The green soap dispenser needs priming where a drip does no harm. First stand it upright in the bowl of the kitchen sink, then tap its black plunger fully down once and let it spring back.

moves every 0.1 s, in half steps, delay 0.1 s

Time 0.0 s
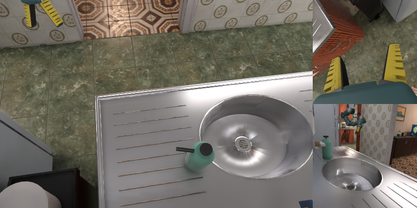C563 R406658410516589457406526520092e331624407

hold
B501500499
B505500495
B510500489
B515500484
B520501479
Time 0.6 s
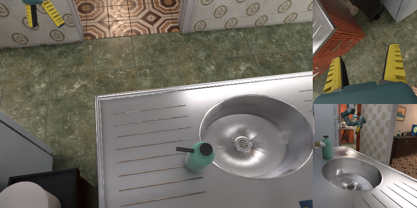C563 R408658409515589457406526521092e333624407

B525501474
B529501470
B534503465
B539504460
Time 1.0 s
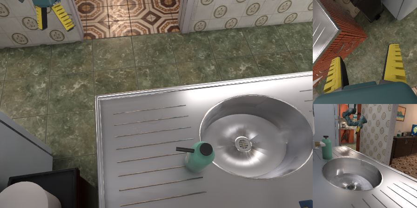C563 R417658406512589456407526527092e343624409

B544505456
B548508453
B552511450
B556513447
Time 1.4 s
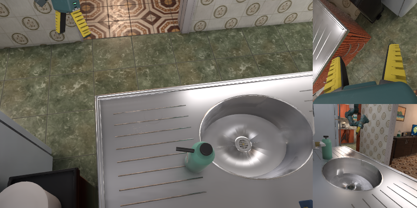C563 R433658400507589455412526539092e362624413

B559516443
B561520441
B562523439
B564527438
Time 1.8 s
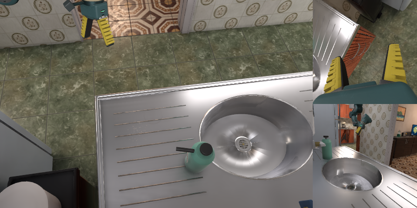C563 R455658393499589455419526553092e387624419

B564531437
B563535436
B562538435
B560541435
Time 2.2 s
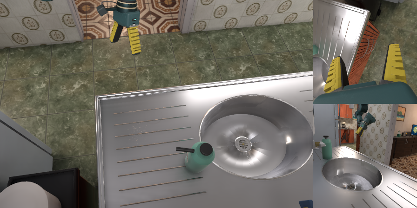C563 R483658386489589456433526569092e418624425

B557544436
B554545437
B550546439
B545547441
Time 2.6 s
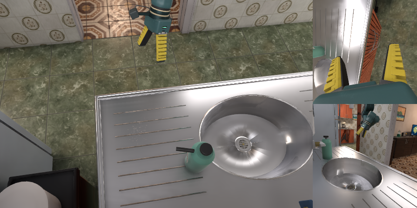C563 R505658381481589459448526581092e450624431

B541546443
B537545445
B533544448
B529542451
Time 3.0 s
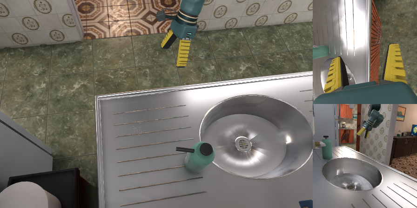C563 R523658377474589463463526589092e478624437

B524539455
B520536459
B517532463
B514528468
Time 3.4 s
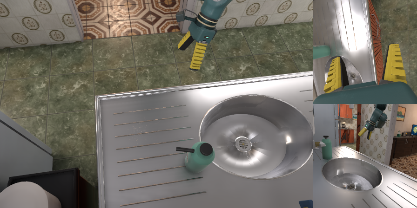C563 R535658376469589467476526593092e499624441

B511524473
B509520477
B506516482
B504511488
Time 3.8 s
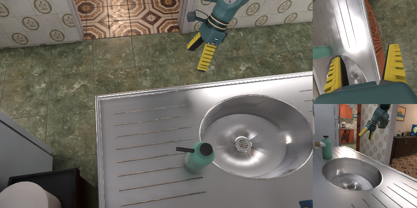C563 R541658375466589470483526595092e511624444

B503506493
hold
hold
hold
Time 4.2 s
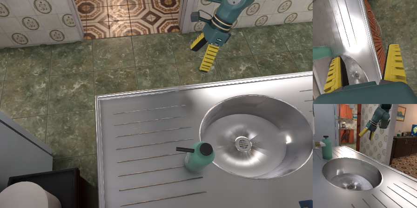C563 R544658375465589471486526596092e515624444

hold
hold
R503494482502494502500e514506491
R510488461502488504500
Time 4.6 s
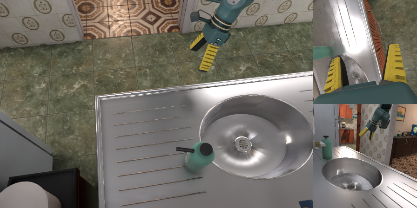C563 R544658375465589471486526596092e515624444

R519480437504480506500
R522476421504472508500
R523470407504468510500
R525470403505466512500
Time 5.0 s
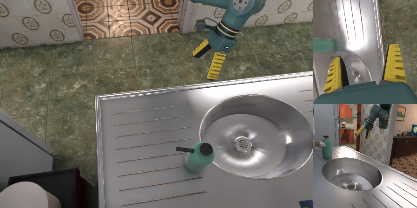C563 R547654362466589469471522593092e524624437

R527468401504466510500
R525470401506466510500
R523470399506466510500
R521474397504464510500
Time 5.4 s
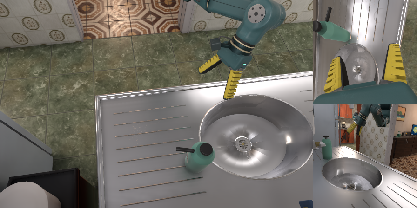C563 R552647341467588465448513584092e536619422

R513482395504464510500
R503490396504466510500
R491502404502470508500
R480512417502474508500
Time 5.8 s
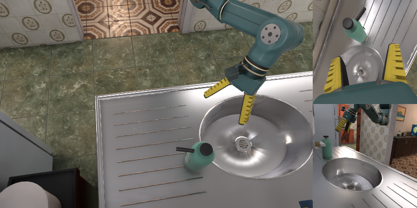C563 R555643321469587462429505570092e544612405

R477516441502480506500
R484512463500488502500
R491510484498494500500
hold
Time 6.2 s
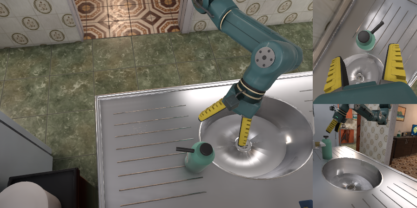C563 R551645304471587460418499557092e545609397

hold
hold
R496518494
R487538489
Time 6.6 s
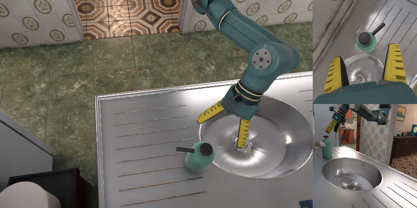C563 R550646303472587459417500556092e544610397

R479556481
R475564475
R477564473
R481558475
